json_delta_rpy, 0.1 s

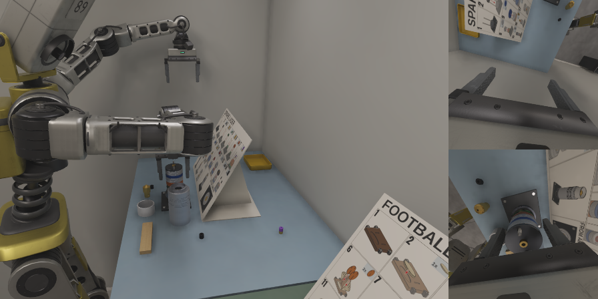R 387 0 962, 0 0 -100, 94 -33 0, 78. L 547 281 1241, 0 0 -100, -96 27 0, 110. Base. Camera 87 -863 1397, 47 81 -35, 87 -50 1

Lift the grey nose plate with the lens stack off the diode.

{"right": {"grip": 0.35}}
